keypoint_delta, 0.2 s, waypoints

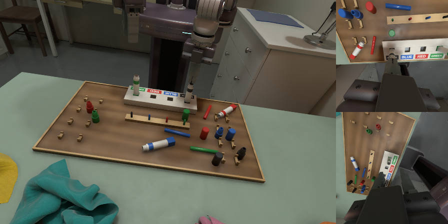R -89 215 586, 0 100 0, -40 0 91, 45. L 126 327 560, 0 100 0, -95 0 31, 3. Base. Camera 465, 8 66 75, 99 -12 0

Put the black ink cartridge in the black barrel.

R500500497501500501501500501 L510478498461500491538500508 B500500500
